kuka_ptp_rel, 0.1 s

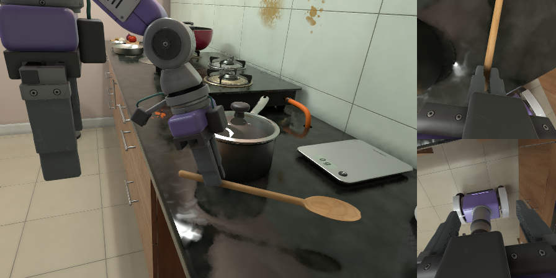R joints -18 26 -7 114 -23 47 29, 413 -118 197, 0 0 -100, 0 -100 0, 94. L joints -15 67 -2 69 -16 30 -15, 620 -34 66, 28 -23 -93, -63 -78 0, 11. Torso joints 264. Camera 447 -410 328, 35 84 -42, 93 -36 6

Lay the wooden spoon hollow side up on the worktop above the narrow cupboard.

L: PTP_REL {A1 -1.18, A2 3.12, A3 -1.37, A4 -4.58, A5 0.68, A6 1.45, A7 3.17}
L: GRIP(0.2)
